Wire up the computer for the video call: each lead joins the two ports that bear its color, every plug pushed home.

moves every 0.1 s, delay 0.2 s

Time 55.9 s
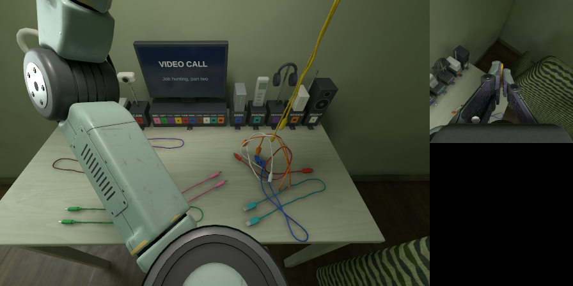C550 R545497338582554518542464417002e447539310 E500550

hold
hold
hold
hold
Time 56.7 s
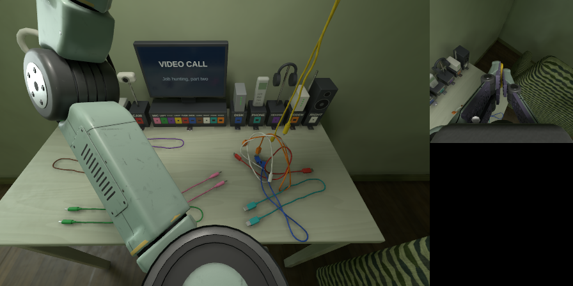C550 R545498338582554518542464417002e447539310 E500550

hold
hold
hold
hold
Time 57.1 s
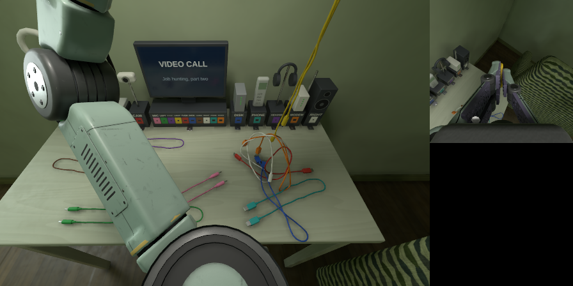C550 R545498338582554518542464417002e447539310 E500550

hold
hold
hold
hold
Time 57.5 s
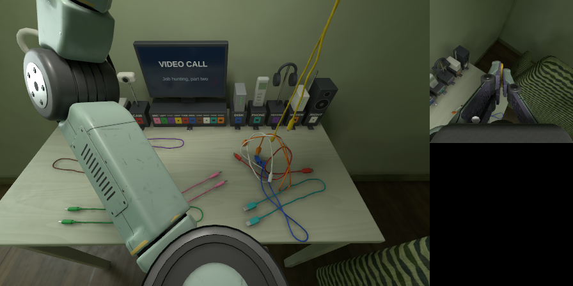C550 R545498338582554518542464417002e447539310 E500550

hold
hold
hold
hold
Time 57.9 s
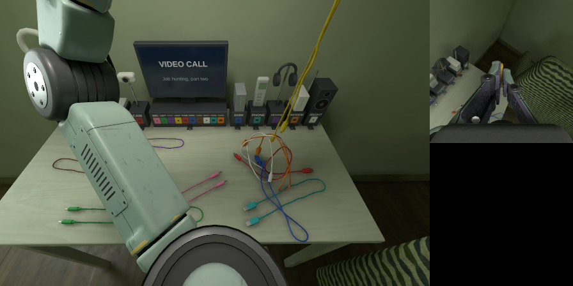C550 R545498338582554518542464417002e447539310 E500550

hold
hold
hold
hold
